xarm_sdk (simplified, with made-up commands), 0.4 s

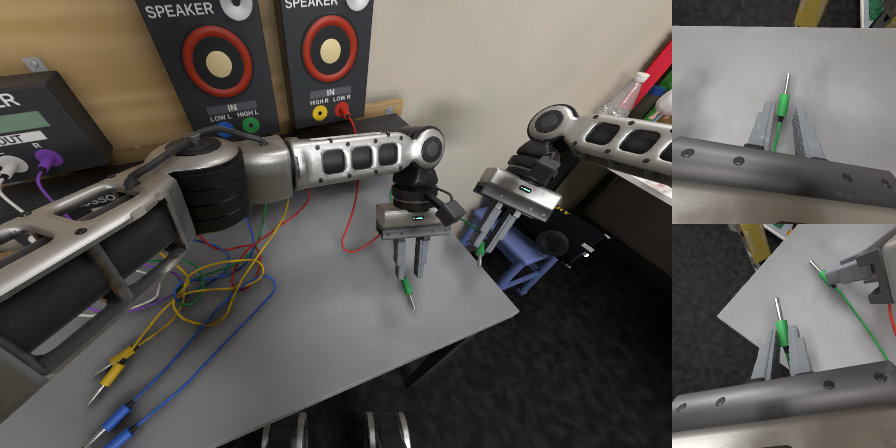R 399 -264 870, -50 41 -77, 39 89 22, 12. L 358 -129 843, -47 -5 -88, -10 99 0, 23. Base. Head 0 49. Camera 118 0 1244, 66 0 -75, 0 -100 0
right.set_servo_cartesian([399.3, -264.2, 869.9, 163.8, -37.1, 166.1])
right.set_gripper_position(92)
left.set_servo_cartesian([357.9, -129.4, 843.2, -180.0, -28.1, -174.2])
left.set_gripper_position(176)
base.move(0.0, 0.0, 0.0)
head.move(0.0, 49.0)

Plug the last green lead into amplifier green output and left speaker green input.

right.set_gripper_position(0)
left.set_servo_cartesian([354.5, -130.2, 823.3, -180.0, -28.1, -174.7])
base.move(0.1, 0.0, 0.0)
